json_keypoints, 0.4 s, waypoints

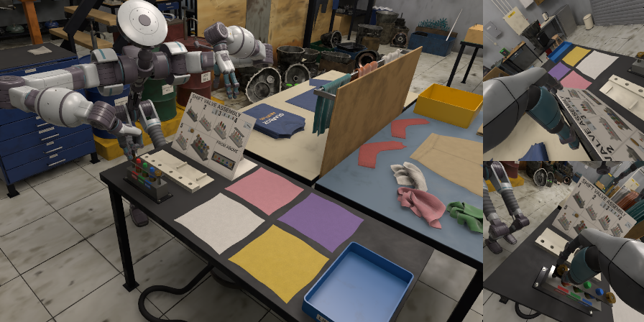R 642 -259 135, 0 0 -100, -28 96 0, 2, tips 7 43 154, 35 74 155, 9 55 88. L 637 193 344, 0 0 -100, -100 0 0, 119, tips 22 14 152, 30 -130 154, 6 -130 154. Base. Camera 1962 -606 941, -69 48 -53, 54 84 5
{"right": {"points": [642.6, -258.7, 254.6, 645.6, -269.4, 134.6, 639.4, -248.4, 134.6], "thumb": [7.5, 42.5, 153.6], "index": [34.9, 74.4, 155.0], "middle": [9.0, 55.3, 87.6]}, "left": {"points": [636.7, 192.6, 463.5, 567.2, 192.6, 343.6, 706.2, 192.6, 343.5], "thumb": [21.5, 13.7, 151.9], "index": [29.9, -129.6, 153.6], "middle": [5.8, -130.1, 154.5]}, "base": [0.0, 0.0, 0.000]}

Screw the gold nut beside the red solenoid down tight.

{"right": {"points": [642.4, -258.8, 255.2, 645.2, -268.6, 135.3, 639.6, -249.4, 135.2], "thumb": [23.7, 46.5, 151.3], "index": [25.1, 71.6, 152.9], "middle": [9.0, 55.3, 86.8]}, "left": {"points": [636.8, 192.5, 463.6, 567.4, 192.6, 343.6, 706.4, 192.5, 343.6]}}
